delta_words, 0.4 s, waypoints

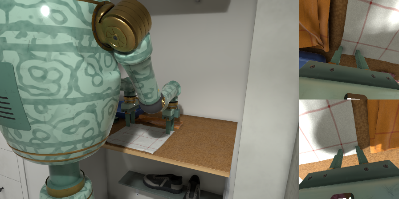R 106 426 1033, -1 100 1, 42 0 91, 40. L -101 426 1132, 1 100 0, -43 0 -90, 40. Base. Camera 440, 0 25 97, 100 -1 0

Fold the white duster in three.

R right 3 down 1 away 6 tipaway 0 close 1 L right 2 down 1 away 6 tipaway 0 B500500500
